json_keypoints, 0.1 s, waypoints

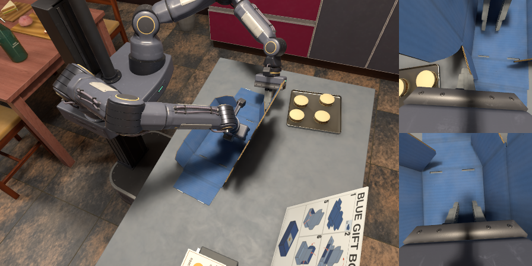R 552 25 868, 0 43 -90, 100 1 0, 31. L 608 181 900, 16 -54 -83, -99 -4 -16, 0. Base. Camera 830 -576 1759, -37 48 -79, 86 50 -10
{"right": {"points": [551.9, -26.6, 976.1, 526.4, 24.8, 867.7, 577.2, 25.3, 867.8]}, "left": {"points": [588.5, 245.6, 999.3, 597.8, 180.7, 898.3, 617.5, 181.5, 901.6]}, "base": [0.0, 0.0, 0.000]}

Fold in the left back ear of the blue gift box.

{"right": {"points": [549.9, -25.8, 965.4, 523.9, 22.8, 855.9, 573.9, 23.6, 855.8]}, "left": {"points": [539.6, 193.8, 1012.8, 551.5, 150.8, 900.9, 571.4, 151.2, 904.7]}, "base": [0.0, -0.1, -0.001]}
